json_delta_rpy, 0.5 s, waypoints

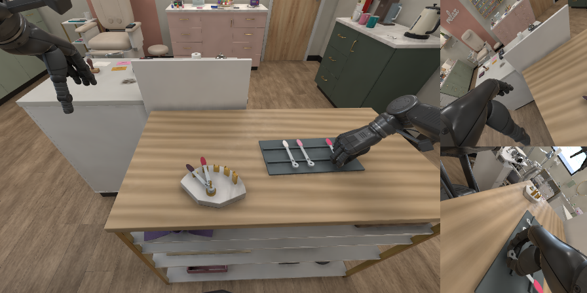R 465 -485 28, 10 1 -100, -9 100 0, 12, tips 15 33 124, 24 60 125, 6 61 125, -10 40 62, -21 40 56. L 500 237 320, 0 0 -100, -100 0 0, 96, tips 15 12 123, 21 -106 124, 4 -106 125, -13 -107 122, -28 -104 102. Camera 98 -12 520, 71 -9 -70, -13 -99 1

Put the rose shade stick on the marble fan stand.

{"right": {"position": {"x": -3.0, "y": 18.5, "z": 42.4}, "rotation": {"roll": 0.0, "pitch": 0.1, "yaw": -0.5}, "grip": 0.00, "thumb": {"thumb_x": 1.0, "thumb_y": 12.9, "thumb_z": -3.8}, "index": {"index_x": -2.0, "index_y": -8.0, "index_z": -2.0}, "middle": {"middle_x": 0.0, "middle_y": -5.8, "middle_z": -2.1}, "ring": {"ring_x": 0.1, "ring_y": 0.9, "ring_z": -5.5}, "little": {"little_x": -0.3, "little_y": 1.0, "little_z": -3.9}}, "left": {"position": {"x": -0.1, "y": 0.0, "z": 0.1}, "rotation": {"roll": -0.1, "pitch": 0.0, "yaw": 0.1}}}
